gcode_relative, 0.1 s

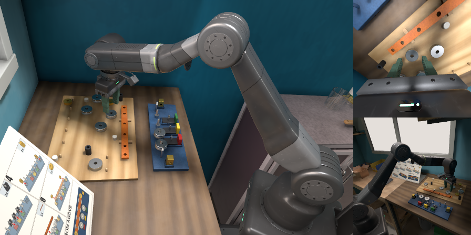R 730 -67 916, 0 0 -100, 1 100 0, 51. Base. Camera 335 555 1509, 18 -75 -64, -92 -36 17

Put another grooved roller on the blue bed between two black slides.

G91 G1 X-0.2 Y-0.1 Z-9.9
